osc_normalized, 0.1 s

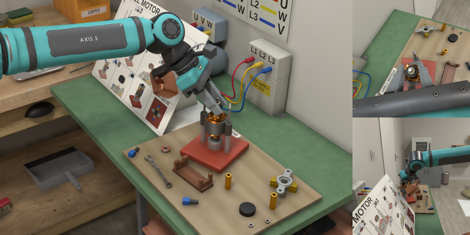R 698 -24 155, 47 -43 -77, -67 -75 1, 29. Camera 175 -961 853, 33 76 -56, 92 -40 0

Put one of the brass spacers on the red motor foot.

[0.000, 0.000, 0.000, 0.000, 0.000, 0.000, 0.33]
